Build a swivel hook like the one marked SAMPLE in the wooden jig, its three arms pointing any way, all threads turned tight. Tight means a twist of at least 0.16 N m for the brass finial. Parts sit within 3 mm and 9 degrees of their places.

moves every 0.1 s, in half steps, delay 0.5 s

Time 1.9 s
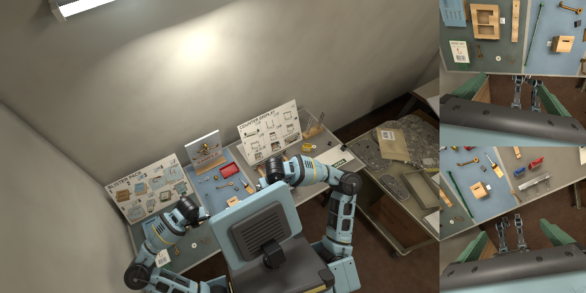C555 R528762363500600500596500530110e600734360 L442779334501600500596499529110e392750280

hold
R500494500e494512512 L500494500e498508508
R500480498e483526530 L500480498e497514522
R500466500e475522533 L500466500e497510528
R500452500502500500500e480494517 L500452500e501500530
R502448498e490468500 L500448500502500500500e505488524
R500450498e496458494 L500450498e506472510
R500458500e498458494 L500458498e504460500
R500458502e500456494 L500458502e504454496
R500464502e502458494 L500464502498500500500e504460498
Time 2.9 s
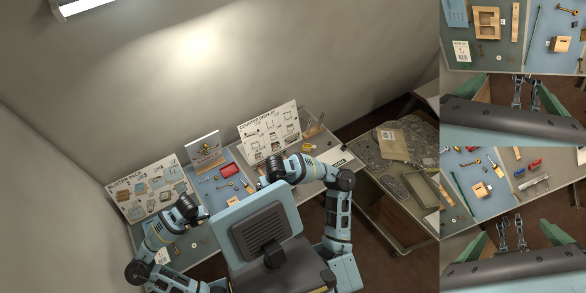C555 R528755363500600501596500530110e596736365 L442772334501600500596499529110e391751285

R500480502498500500500e504470496 L500478502e502470496
R500496502e502488500 L500496502
hold
hold
hold
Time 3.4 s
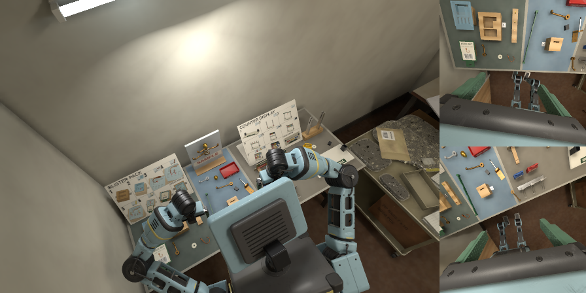C555 R528742363500600501595500530110e596725363 L442759334501600500596499529110e392741286

hold
hold
B500498501
B501496502
B502494503
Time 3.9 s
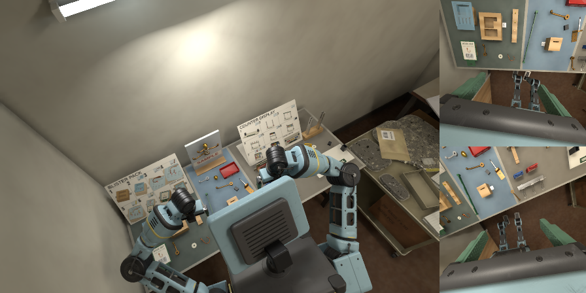C555 R528742363500600500595500530110e596723363 L442760334501600500596499529110e392740286

B502491504
R500500502 B503489505
B504487506
B504485507
B504482508
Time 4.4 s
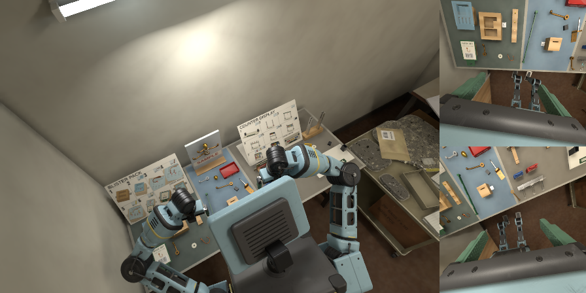C555 R528742364500600500595500530110e597723364 L443759334501600500596499529110e394740286

B505480508
B506478509
B506476511
B507474512
B507473512
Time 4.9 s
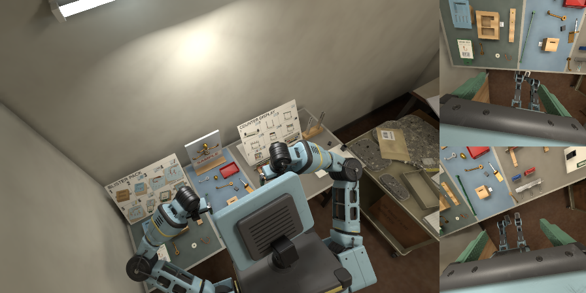C555 R532742368500600500595500533110e601723370 L447759336501600500595499532110e399740286

B508471513
B508470514
B508468515
B509467515
B509465515
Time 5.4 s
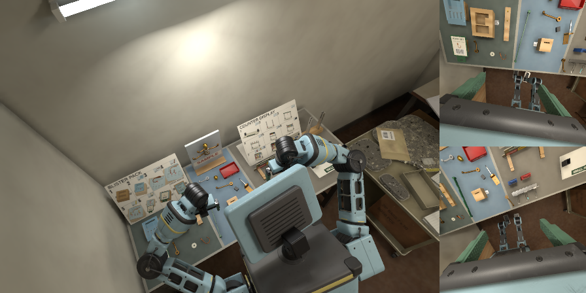C555 R540742376500600500593500537110e608723380 L457759340501600500593499536110e410740288

B509464516
L500500500 B510463517
B511462517
B510462517
B510461518
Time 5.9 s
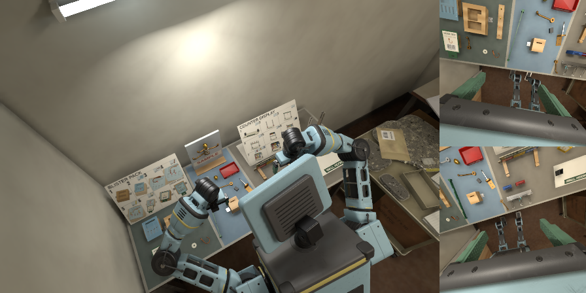C555 R549742386500600500591500542110e616723393 L468759346501600500591499541110e423740291

B511460518
B511460518
B511459518
B511459519
B511459519
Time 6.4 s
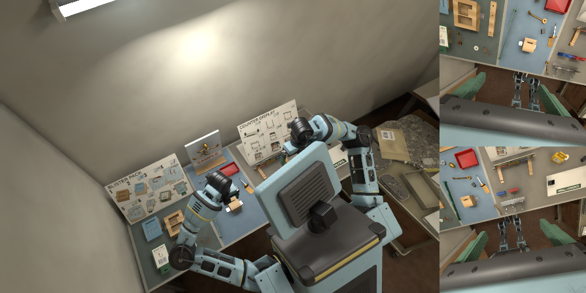C555 R558742399500600500588500548110e625723410 L480759353501600500588499547110e439740296

B511460518
B511460518
B511460518
B510460518
B510462517
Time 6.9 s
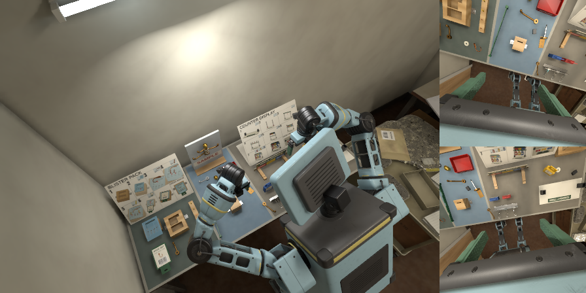C555 R567742413500600500584500554110e633723429 L492759362501600500585499553110e455740302

B510462517
B510463517
B510464516
B509466515
B509467515
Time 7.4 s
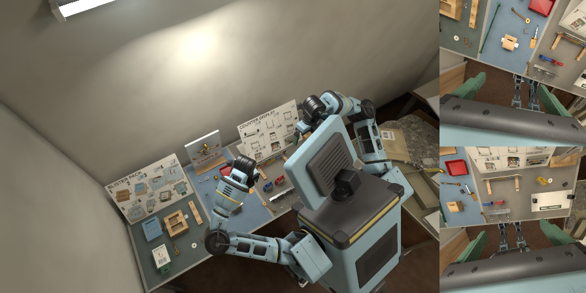C555 R575742425500600500581500559110e640723447 L503759370501600500581499558110e471740309

B508468515
B508469514
B508471513
B507473512
B506475511
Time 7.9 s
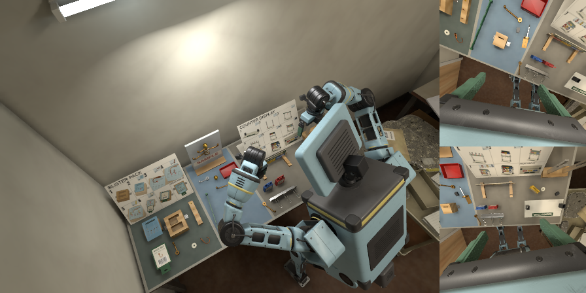C555 R581742439500600500577500564110e644723464 L513759380501600500577499563110e484740316

B506477510
B506478510
B505480509
B504483508
B504485507
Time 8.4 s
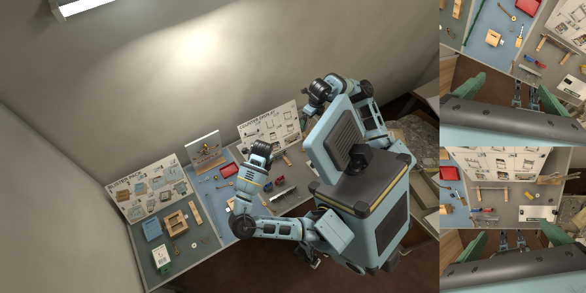C555 R585742449500600500574500567110e648723478 L520759387501600500575499566110e495740322

B503487506
B503490504
B502492503
B502494503
B501496502
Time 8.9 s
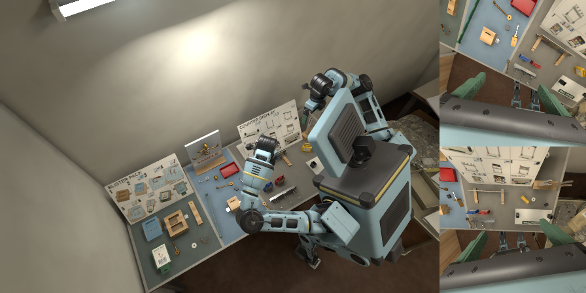C555 R588742456500600500572500569110e649723487 L525759392501600500573499569110e502740326

hold
hold
hold
L492518508496500498460e500500500
L482538518492502494460e500500504
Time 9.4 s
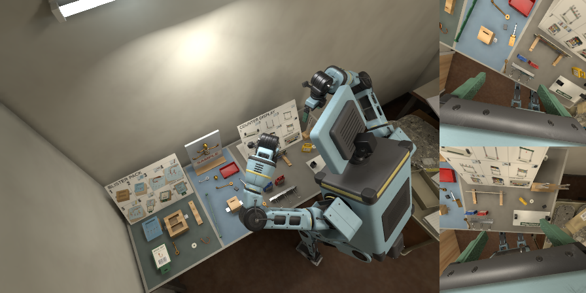C555 R589742459500600500571500570110e650723490 L526759394501600500572499570110e504740328

L467560527488502490460e500498506
L459578535486502488460e502492512
L451594543482502486470e501496532
L447598545482504486500e497514550
L445602547482504484500
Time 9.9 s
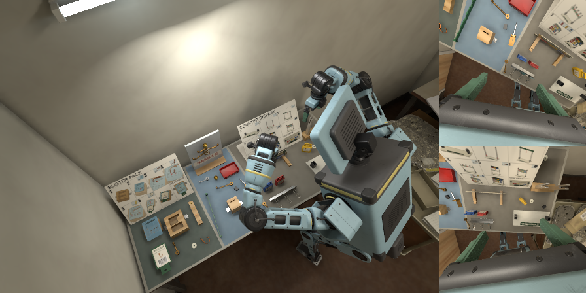C555 R589742459500600500571500570110e650723490 L524763395503600497572500569089e504740329

L447602547482504484500
L447604547480504485500
L449604545482502486500
L453606541484502486500e516556590
L459608537486502488500e524558591
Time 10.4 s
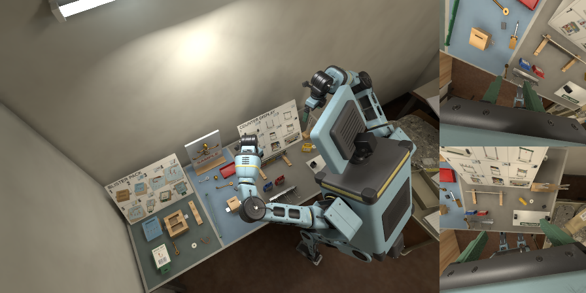C555 R589742459500600500571500570110e650723490 L512787406517597482574500568045e504742339

L469598527490502492500e524558575
L482584518494502496500e521552555
L492560508498502498500e513534530
L498538504
L500518502
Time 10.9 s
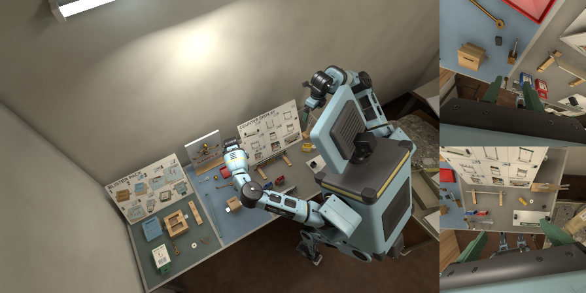C555 R589742459500600500571500570110e650723490 L498815417530590467575500566045e507757362

hold
hold
hold
hold
hold
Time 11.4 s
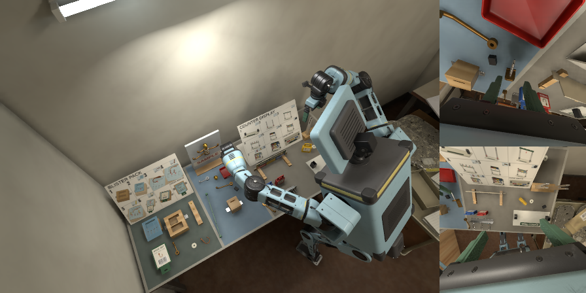C555 R589742459500600500571500570110e650723490 L496830419532588464576500565045e510766370

hold
L502524488498498500478
L509548476
L513560472
L515554476
L514542482
L510526490
L504512496
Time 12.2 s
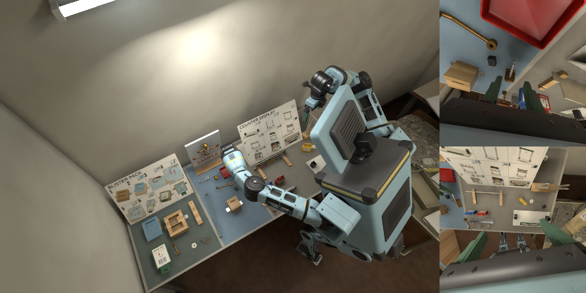C555 R589742459500600500571500570110e650723491 L496833418532588463575500566033e509768368

hold
L500500500
L500500500500500500478
hold
hold
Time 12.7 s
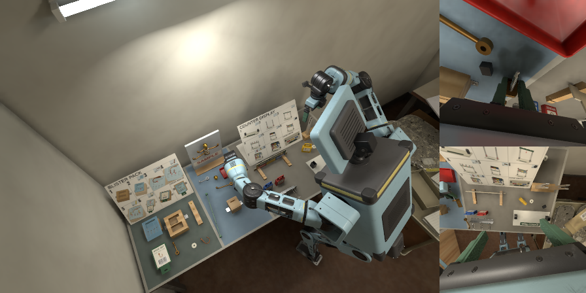C555 R589742459500600500571500570110e650723490 L500844413532588463575500566023e508773364

hold
hold
hold
hold
hold
L500472500
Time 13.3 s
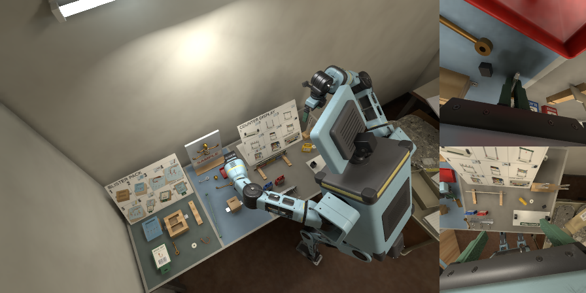C555 R589742459500600500571500570110e650723490 L500844413532588463575500566007e507773364

L500442498502500502500e488462488
L496410494508500504500
L494396484516500508500
L487402472532502515500
L481424459545506521500
L475446451553506527500e488470346
L473460449557506532500e504486334
L475474449559508534500
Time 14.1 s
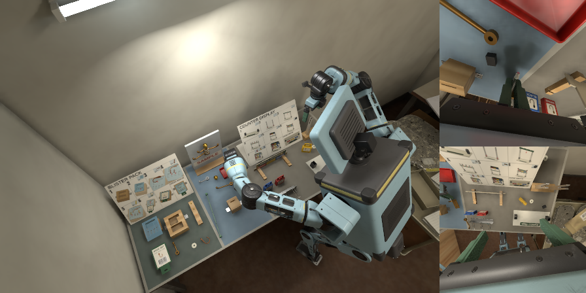C555 R589742459500600500571500570110e650723490 L499828412528591469575499566007e504762355

L475480447559508536500
L475484447557508538500
L473484447557508540500
L473488445555506541500
L475488445553504541500
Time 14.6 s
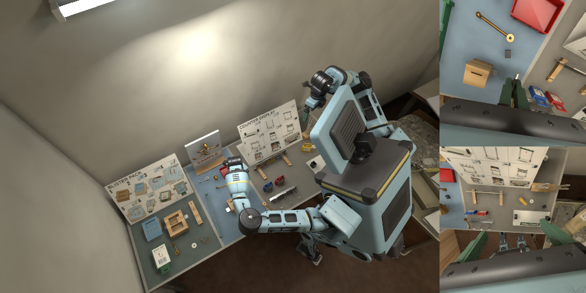C555 R589742459500600500571500570110e650723491 L493814401504599510580490559007e503757314

L477494449549504537500
Re500500500 L481500455541502533500e574514430
L487508468529500525500
L492516484516500512500
L498516494506502504500
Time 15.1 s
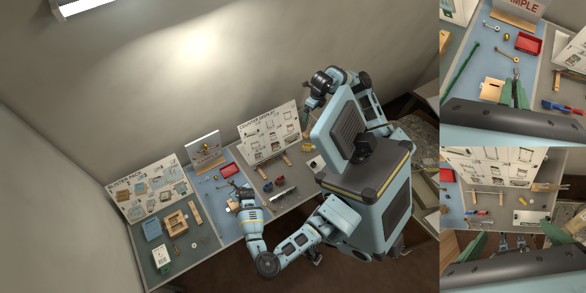C555 R589742459500600500571500570110e650723491 L486809385470572563587494549007e523764276

L498508498502500502500
hold
hold
hold
hold
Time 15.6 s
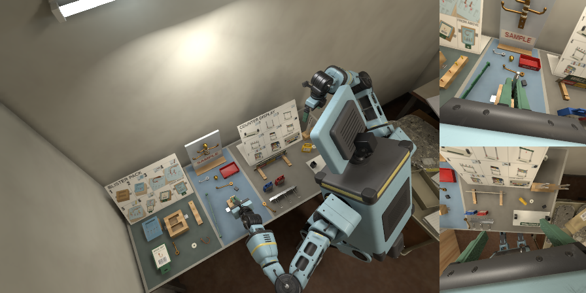C555 R589742459500600500571500570110e650723491 L483811378459549577588500547007e535766266

hold
L500500502
L498502504
L498504506500502500500
L498504506
L498504506
L496504506
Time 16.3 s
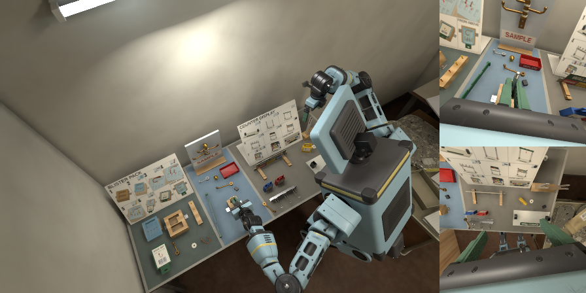C555 R589742459500600500571500570110e650723490 L483812378459549577588500547007e535766266

L496506506
L496506506500502500500
L498504504
L500506502
L500508500
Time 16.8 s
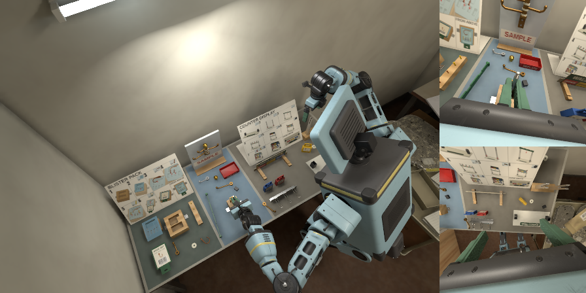C555 R589742459500600500571500570110e650723490 L482813379460549577589500546007e533766268

L500500500
hold
hold
hold
hold
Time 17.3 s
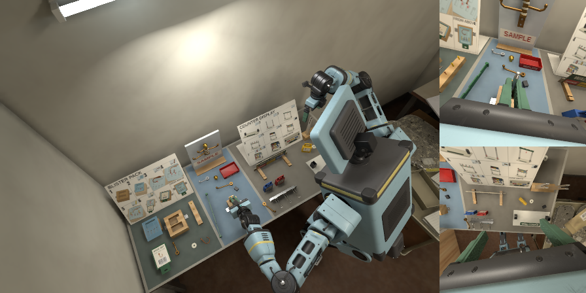C555 R589742459500600500571500570110e650723490 L481814380460548578589500546007e532766269

hold
hold
hold
hold
L500498502
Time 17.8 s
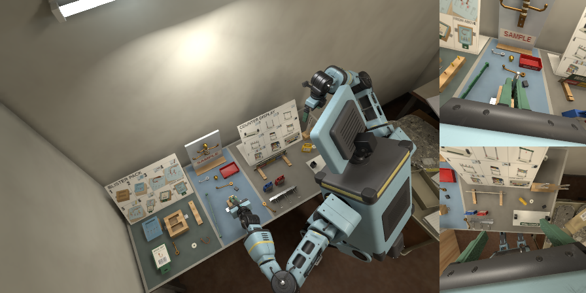C555 R589742459500600500571500570110e650723490 L481814380460549578589500546007e532766269

L500496502
L502494500
L504496496
L506498494
L506500496500498502500
L504502496
L502504498500500500500
L500508500
L500508500
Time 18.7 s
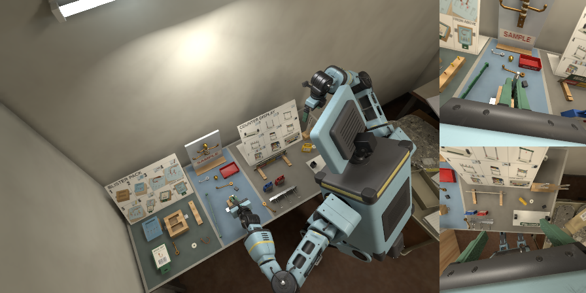C555 R589742459500600500571500570110e650723490 L482813380460549578589500546007e532766268

L500506500
L500506500
hold
L500502500
hold
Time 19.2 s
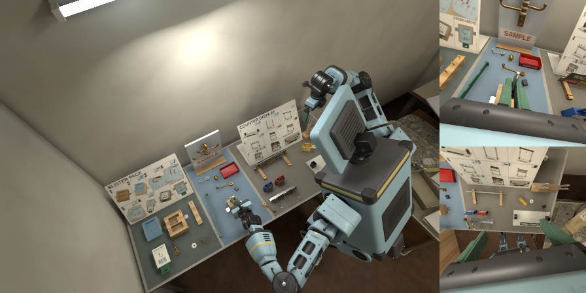C555 R589742459500600500571500570110e650723490 L483815379460549577589500546007e532766268

hold
hold
hold
hold
hold
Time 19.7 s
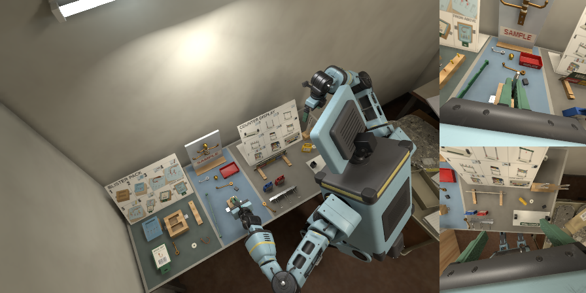C555 R589742459500600500571500570110e650723490 L483816379460549577589500546007e532767268

L500518500
L500536500
L500542500
L500538500
L500528500
L500518500500500500517
L500510502
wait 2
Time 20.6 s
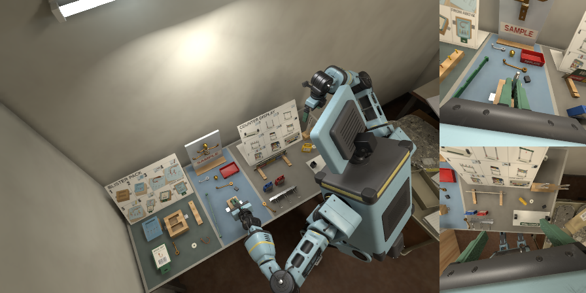C555 R589742459500600500571500570110e650723490 L483824379460549577589500546007e530769270

hold
hold
R506506516500502500460e516496502 L500474498
R511512534500504500460e534494507 L500446498
R517518552500508500460e548490507 L504428500496498498500
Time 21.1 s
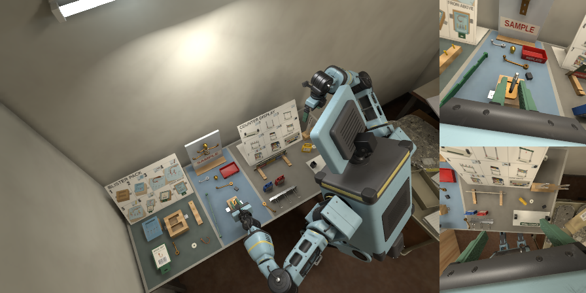C555 R589742459500600500571500570110e650723490 L483827380460549577589500546024e530769270

R518520563500510500460e548498511 L502418502494498496500
R520524575500510500464e544514517 L506426508486498492500
R524530587500512500500e524512513 L512450516469498479500e469478527
R527536599500514500500e545530521 L519474523453496467500e440484556
R531536607500516502500e552522517 L527484527443494460500
R533538611500516502500e550518513 L527484527443492462500
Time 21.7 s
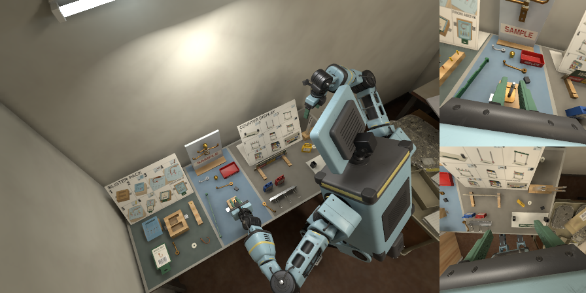C555 R592745469500600500575500567066e659722492 L483812380460551576588500547024e532765268

R531540611500516500500e534526513 L525490521441490464500
R531538611502516498500 L524486519441488466500
R533540613502516498500 L522486519447490471500
R533544613500516500500 L518492516455492477500e461478605
R529552605500516500500 L512498510466494485500e478480571
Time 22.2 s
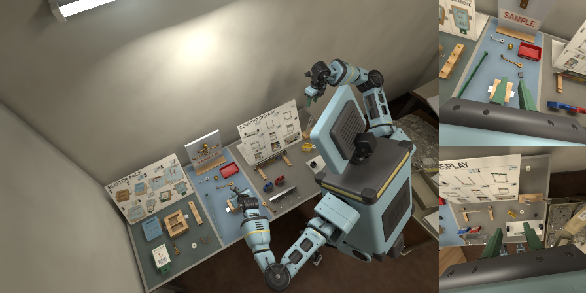C555 R599754496499600499583501556044e671728497 L488804385476585547586496551024e517762284

R525564595502514500500 L506502506480496491500e489488544
R518576577502510500500 L502504502490496496500
R510586556502508500500
R503590536 L500500500500500500500
R499592522
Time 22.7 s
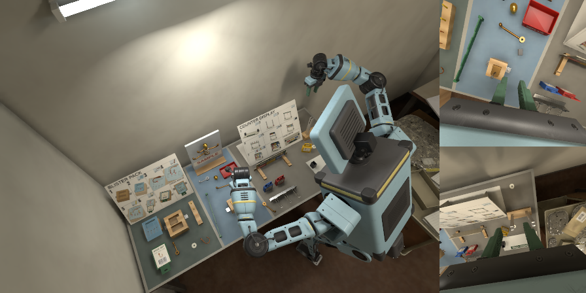C555 R606765523500600499589500545044e675737500 L493802389497600506582499558024e504759311

R498596512
R496596506500502500500e506534504
R494598504e500536504
R492594504e498544504
R490588504e496540502
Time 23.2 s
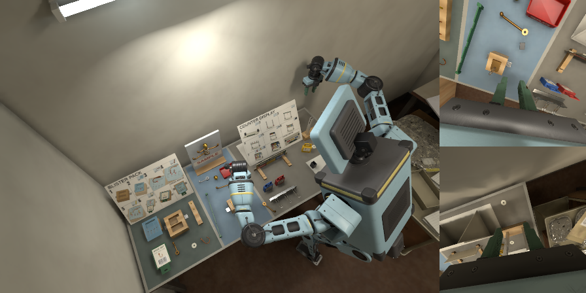C555 R609789540500600500592500538044e676747503 L494803389500600500581500559024e504758313

R488576504
R484568502
R484564500
R482558502
R480556501
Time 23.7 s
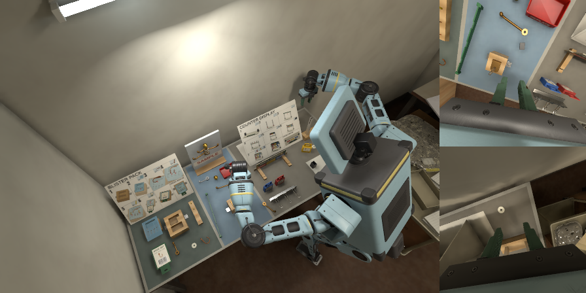C555 R608812541500600500593500537044e676757504 L494803389500600500581500559024e504758313

R480550501
R484544500
R490528500
R496512500
hold
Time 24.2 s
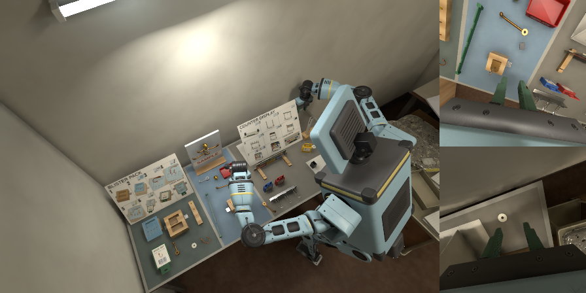C555 R603831541500600499593500537044e670765505 L494803389500600500581500559024e504758313

hold
hold
Re500492500
Re496478500
Re492470500
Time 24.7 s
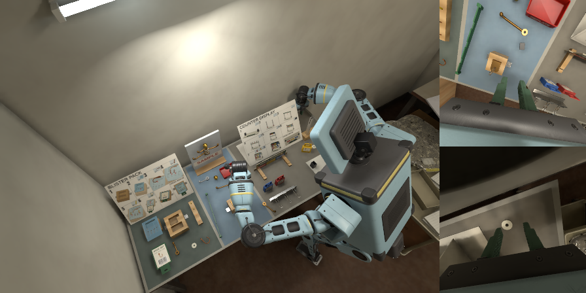C555 R601838541500600500593500537044e667768504 L494803389500600500581500559024e504758313

R498498500e490472500
Re488476500
Re490472498
Re488470498
hold
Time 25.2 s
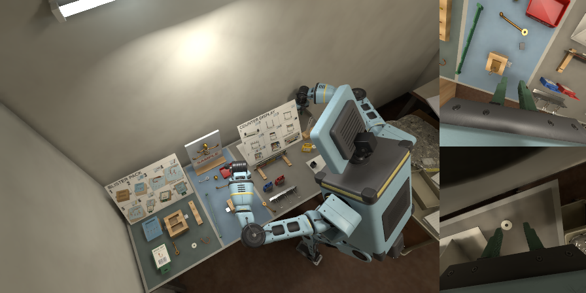C555 R601838541500600500593500537044e666764504 L494803389500600500581500559024e504758313

hold
hold
hold
hold
hold
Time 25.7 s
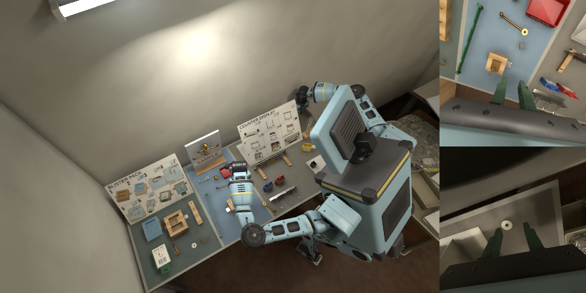C555 R601838541500600500593500537044e663757504 L494803389500600500581500559024e504758313

R490516494
R480532489e480510495
R482538492e478512495
R490536498502500502500
R498530500
R500518500
R500508500
hold
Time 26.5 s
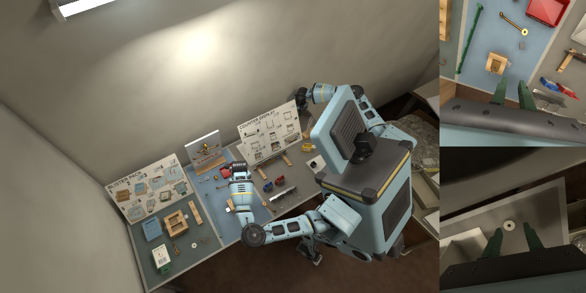C555 R598843540500600500593500537044e660760503 L494803389500600500581500559024e504758313

R500508500500500500460
R500508500500500500460
R500508500500500500461
hold
hold
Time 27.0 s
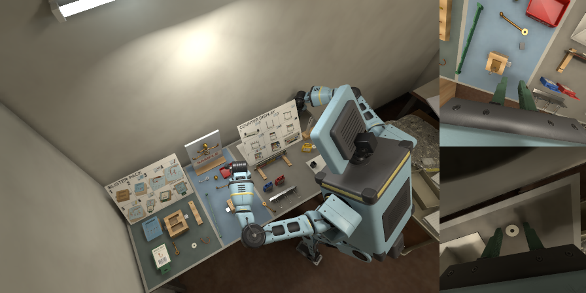C555 R597847540500600501593500537044e659762503 L494803389500600500581500559024e504758313

hold
R502482498
R506454498
R516420498
R528404495
R532390495498498500500
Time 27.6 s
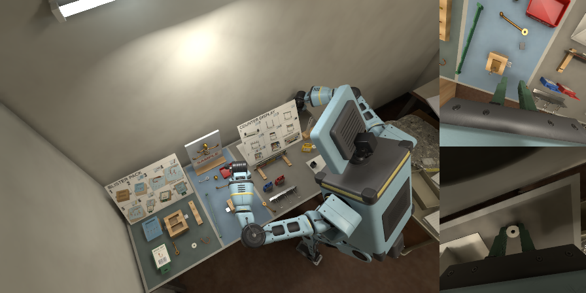C555 R597847540500600501593500537025e659762503 L494803389500600500581500559024e504758313

R530380495e544440493
R522376493e532438489
R516372490
R514374486498498498500
R511376478
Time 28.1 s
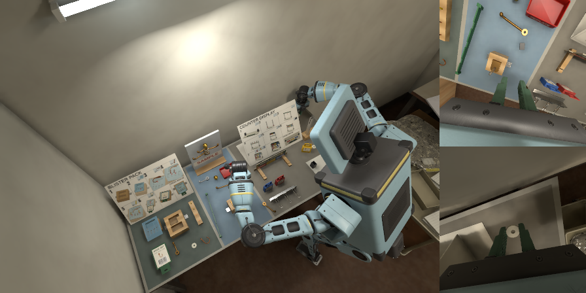C555 R602829539499600501593500537025e669751504 L494803389500600500581500559024e504758313

R503388452500496500500
R498410424500494500500e524472489
R491446398500492500500e522482493
R483480382500492498500e516484492
R479502373498492498500e506486494
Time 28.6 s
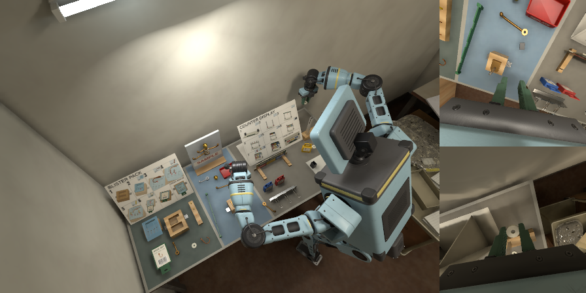C555 R607792536499600500592500539025e677737500 L494803389500600500581500559024e504758313

R477514373498492500500e494504502
R473518375498492500500
R471524377498492500500
R463530379498492500500
R457538383498492502500e438486494
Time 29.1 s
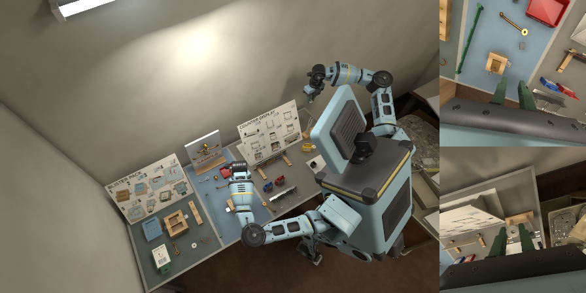C555 R605780509500600501589499545025e682731498 L494803389500600500581500559024e504758313

R451544391498494502500e424486490
R451546403498494500500e416492488
R458542419498494500500
R466532437
R479520459498498502500
